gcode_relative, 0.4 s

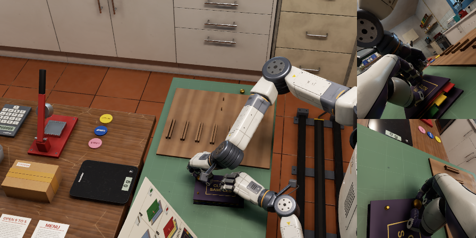R 553 -206 24, 0 0 -100, 87 -49 1, 10, tips 17 27 106, 18 61 108, 6 43 74, -10 40 66, -22 39 59. L 444 -179 50, 63 -30 -71, -64 31 -70, 15, tips 15 -32 124, 21 -62 126, 4 -62 125, -12 -63 122, -28 -65 109. Base. Camera 378 761 1304, 17 -69 -71, -98 -20 -4

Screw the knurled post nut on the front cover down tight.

T1 G91 G1 X-0.7 Y0.3 Z-0.1 A0.1 B0.2 C-13.9 S0.0
T1 M100 (thumb) 3.4 25.1 -13.7
T1 M100 (index) 4.9 -20.1 -15.0
T1 M100 (middle) 0.0 0.0 -4.1
T1 M100 (ring) 0.1 -0.1 -3.1
T1 M100 (little) 1.0 1.2 -3.3
T2 G91 G1 X0.0 Y0.0 Z0.0 A0.0 B0.0 C0.0 S39.9
